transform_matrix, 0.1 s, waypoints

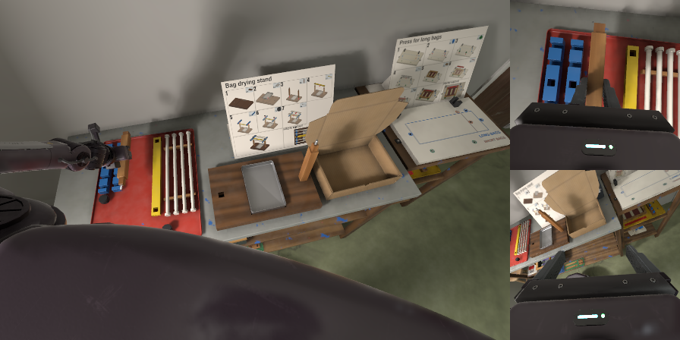R 320 -523 405, 64 42 -64, 33 -91 -26, 110. L 427 629 83, 50 26 -83, 48 -88 1, 26. Base. Head 17 60. Camera 116 20 806, 47 15 -87, 30 -96 0
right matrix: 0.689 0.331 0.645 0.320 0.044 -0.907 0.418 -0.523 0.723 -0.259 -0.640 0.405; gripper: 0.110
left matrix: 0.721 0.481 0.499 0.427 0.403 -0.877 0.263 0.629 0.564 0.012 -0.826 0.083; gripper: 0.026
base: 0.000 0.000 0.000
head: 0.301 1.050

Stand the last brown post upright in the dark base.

right matrix: 0.688 0.331 0.646 0.320 0.044 -0.907 0.418 -0.524 0.724 -0.259 -0.639 0.405
left matrix: 0.583 0.618 0.527 0.423 0.690 -0.719 0.080 0.575 0.429 0.317 -0.846 0.133; gripper: 0.000
head: 0.284 1.048
